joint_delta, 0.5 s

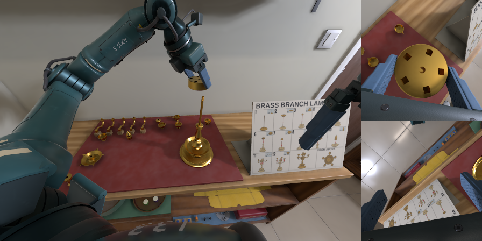R joints 139 43 -100 114 -48 97 -109, 320 -148 343, 0 0 -100, 0 100 0, 110. L joints 100 48 -64 108 -91 90 30, 492 157 352, 50 -29 -81, -52 -86 -1, 72. Torso joints 345. Base. Head 26 37. Camera 108 38 487, 72 35 -60, 44 -90 0

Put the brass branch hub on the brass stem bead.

R500501500502499499501500 L560459510632536545704490 T501 B500500500
